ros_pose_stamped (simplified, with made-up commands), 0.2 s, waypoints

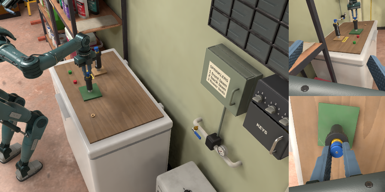R 338 -535 156, 0 0 -100, 99 -12 0, 20. L 438 230 277, 7 -99 -7, -91 -4 -41, 110. Base. Camera -461 -1615 1142, 57 48 -66, 65 -76 1
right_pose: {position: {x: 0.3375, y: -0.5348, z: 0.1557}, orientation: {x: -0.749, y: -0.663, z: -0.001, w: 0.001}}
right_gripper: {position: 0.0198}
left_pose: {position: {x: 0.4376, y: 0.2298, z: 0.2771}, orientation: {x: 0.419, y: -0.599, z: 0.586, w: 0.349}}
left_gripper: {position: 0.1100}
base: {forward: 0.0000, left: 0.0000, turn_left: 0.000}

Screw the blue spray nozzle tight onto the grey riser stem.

right_pose: {position: {x: 0.3376, y: -0.5347, z: 0.1520}, orientation: {x: -0.895, y: -0.447, z: -0.001, w: 0.001}}
right_gripper: {position: 0.0000}
left_pose: {position: {x: 0.4380, y: 0.2291, z: 0.2773}, orientation: {x: 0.419, y: -0.599, z: 0.586, w: 0.349}}
